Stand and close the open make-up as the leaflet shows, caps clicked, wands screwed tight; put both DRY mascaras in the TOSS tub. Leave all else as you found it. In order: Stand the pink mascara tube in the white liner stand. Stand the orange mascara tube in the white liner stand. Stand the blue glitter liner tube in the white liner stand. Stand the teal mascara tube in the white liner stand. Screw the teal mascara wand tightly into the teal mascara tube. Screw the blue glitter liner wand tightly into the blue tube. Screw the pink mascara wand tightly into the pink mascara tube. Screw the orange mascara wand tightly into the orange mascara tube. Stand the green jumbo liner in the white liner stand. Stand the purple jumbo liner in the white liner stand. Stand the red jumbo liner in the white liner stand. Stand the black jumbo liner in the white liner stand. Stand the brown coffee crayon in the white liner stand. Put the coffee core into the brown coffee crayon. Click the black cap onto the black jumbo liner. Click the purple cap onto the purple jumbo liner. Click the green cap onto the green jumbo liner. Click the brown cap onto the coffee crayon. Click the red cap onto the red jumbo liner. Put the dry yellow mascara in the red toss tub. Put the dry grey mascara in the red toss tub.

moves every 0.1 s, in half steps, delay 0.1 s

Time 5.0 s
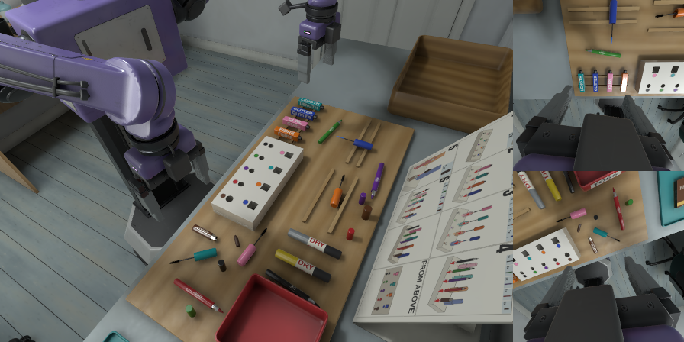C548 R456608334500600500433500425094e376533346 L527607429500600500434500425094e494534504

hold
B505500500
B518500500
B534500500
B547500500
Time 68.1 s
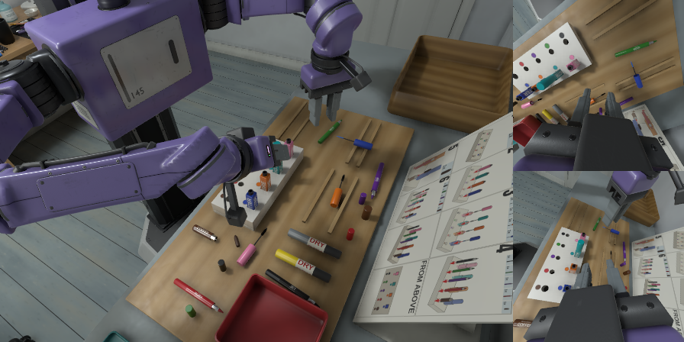C548 R500603354541570558588454493030e394566310 L531616391500600500588500547030e533579473

R511468497416436516500 L615592557501422499500
R510466496420432520500 L603600551500430500500
R510464496424428525500 L583590540499442499500
R508464497427430524500 L563572532499456499500
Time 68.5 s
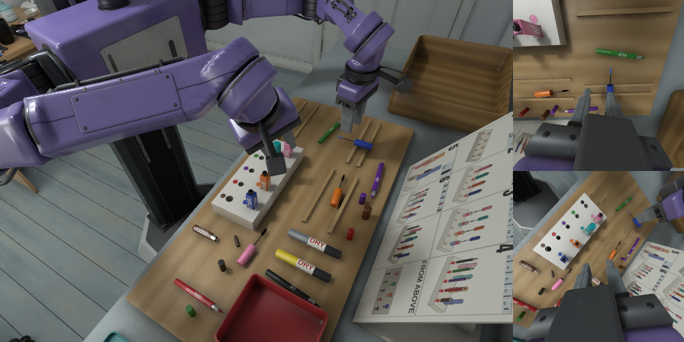C548 R502598353520592534586467539030e406556317 L547629399499600500565500576030e532583480

R508468497437438523500 L537544519500474497500
R506474497450452518500 L519522509
R503484497469470512500
R501492499
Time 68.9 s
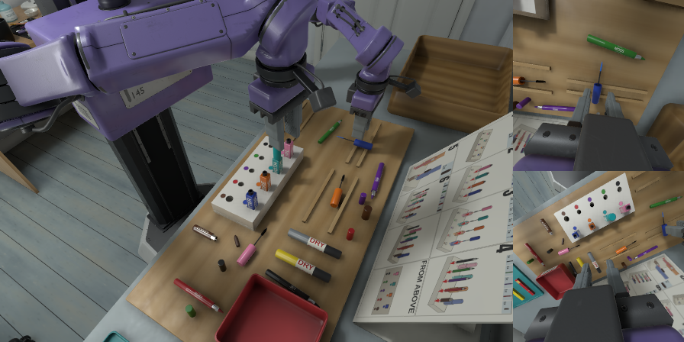C548 R503593352501600502568498573030e421545331 L553637402500600500552500585030e532586483

L499500499500500500500
R500500500499498501500
hold
hold
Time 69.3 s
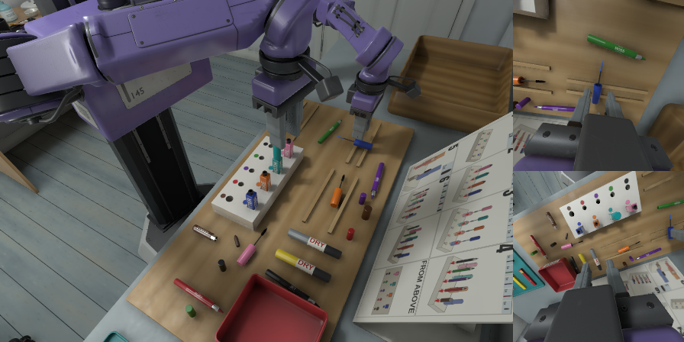C548 R503593352500600499567500575030e422545332 L553637402500600500552500585030e532586483

hold
L499520499500498500500
L497540497500496500500
L499556499e497528497
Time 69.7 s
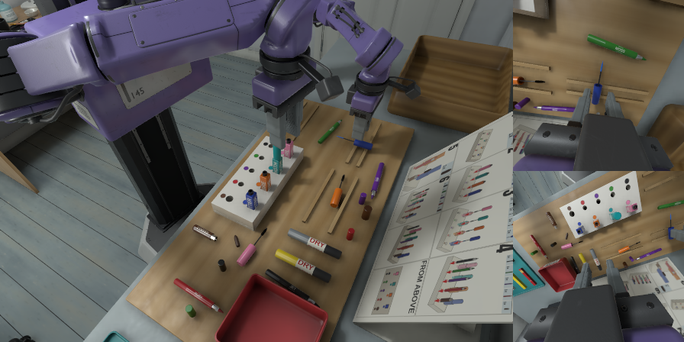C548 R503593352500600499567501575030e422545333 L553638402500600500552500586030e532586483

L499554499
L500540500
hold
hold
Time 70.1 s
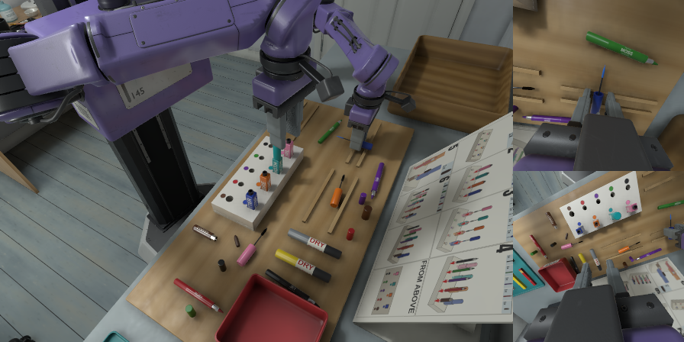C548 R503593352500600499567501575030e422545333 L553647402500600500551500586030e531590483

hold
hold
L500500500500500500470
hold
hold
